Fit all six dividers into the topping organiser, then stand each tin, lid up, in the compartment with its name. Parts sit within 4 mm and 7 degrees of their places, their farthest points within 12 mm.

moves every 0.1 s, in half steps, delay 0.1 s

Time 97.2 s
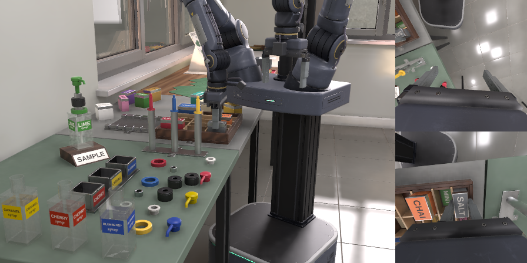C517 R518614624500600500474500403038e491488654 L564565566500600500577500436110e618465605

R500500503
hold
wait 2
R500474503
R498448506500500500532
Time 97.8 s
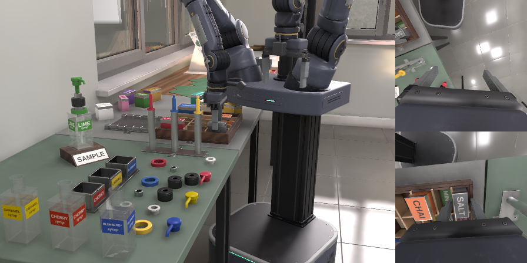C517 R518614624500600500474500403045e492488654 L564565566500600500577500436110e618465605

R482434529500508500500e483458570
R464440558500516500500e481454589
R443460588500528500500e482456600
R431482606500536500500e488462600
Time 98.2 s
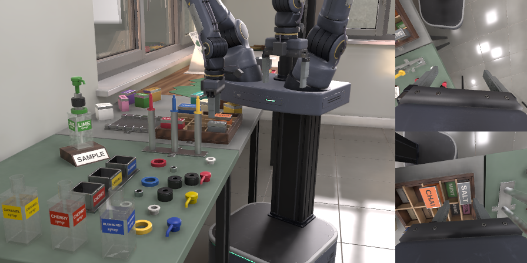C517 R514603630500600500469500405064e489480667 L564565566500600500577500436110e618465605

R427494615500546500500e492470598
R426498617500550500500e497474597
R423500620502556501500e503478596
R424500619502558501500
